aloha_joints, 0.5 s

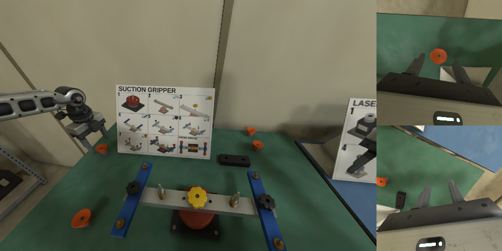R joints 97 90 -86 116 -85 101 -98, 330 -410 172, 0 0 -100, -82 -57 1, 44. L joints 103 64 -117 83 -82 76 -85, 469 424 72, 0 0 -100, 98 -19 0, 68. Torso joints 418. Base. Head 5 38. Camera 126 8 454, 79 7 -61, 9 -100 0
[1.803, 1.122, -2.038, 1.442, -1.436, 1.327, -1.486, 0.62, 1.701, 1.571, -1.493, 2.033, -1.478, 1.762, -1.710, 0.40, 0.418, 0.000, 0.000, 0.000, 0.094, 0.656]

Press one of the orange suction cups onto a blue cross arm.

[1.743, 1.113, -2.044, 1.428, -1.446, 1.265, -1.487, 0.62, 1.700, 1.571, -1.493, 2.035, -1.479, 1.761, -1.706, 0.40, 0.418, 0.000, 0.000, 0.000, 0.094, 0.656]
